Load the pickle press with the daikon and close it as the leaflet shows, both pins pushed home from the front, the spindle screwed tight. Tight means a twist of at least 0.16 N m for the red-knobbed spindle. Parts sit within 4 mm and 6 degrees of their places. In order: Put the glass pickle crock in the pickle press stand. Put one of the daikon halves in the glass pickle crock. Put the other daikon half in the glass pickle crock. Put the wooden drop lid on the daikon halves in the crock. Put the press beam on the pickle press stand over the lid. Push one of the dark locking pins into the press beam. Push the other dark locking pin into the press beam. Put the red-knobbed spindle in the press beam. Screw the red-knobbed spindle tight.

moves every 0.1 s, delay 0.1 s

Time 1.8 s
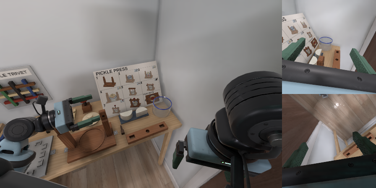C539 R535580277499600499402500521110e593481249 L454582332585507552551513415110e390616238

hold
L501499501497499502500
L503497503493498506500
L505495506489497511500
L506494508485495515500
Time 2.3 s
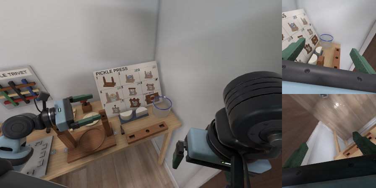C539 R535580277499600499402500521110e593481249 L455581332584516553552510415110e387613241

L505494507485494514500
L503495505489495510500e488479531
L502497503492497508500e507498527
L502497503493497507500e533520530
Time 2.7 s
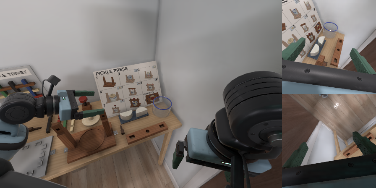C539 R535579277499600499402500521110e593480249 L457579335574541553557503418110e377601256

L503496503493497507500e561534536
L504497503492497507500e570530539
L504497502493497507500e563517537
L503499501495498505500e537506523
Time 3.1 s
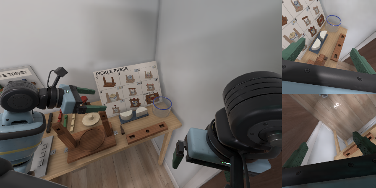C539 R535580277499600499402500521110e593480249 L458577337567554551561500421110e399612271

L501499500
hold
hold
hold
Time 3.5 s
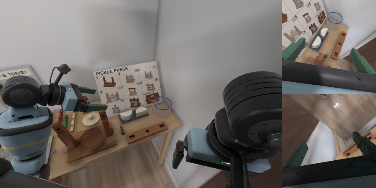C539 R535580277499600499402500521110e593481249 L458577337564558551562500421110e408614277

B500502504
B499507512
B499513521
B498518530
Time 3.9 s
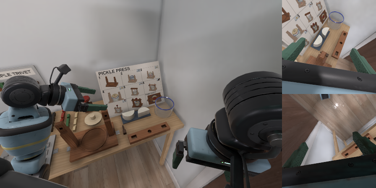C539 R535580277499600499402499521110e593481248 L458577337564558551562500421110e408614278

B498522538
B497526545
B497529550
B496532555
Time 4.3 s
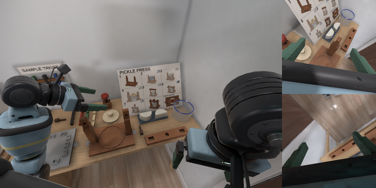C539 R535580277499600499402499521110e595481247 L458577337564558551562500421110e410614278

B495534558
B495535560
B496535561
B496535561
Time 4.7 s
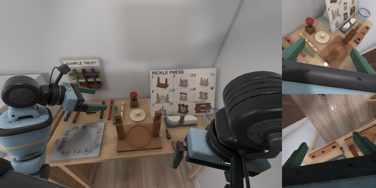C539 R535580277499600499402500521110e593481249 L458577337564557551562500421110e408614277

B496534558
B496532554
B496529550
B497525544
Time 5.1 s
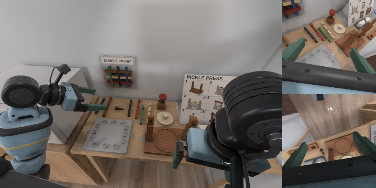C539 R535580277500600499402500521110e596481247 L458577337564557551562500421110e411614278

B497521538
B498517529
B499512520
B500507512
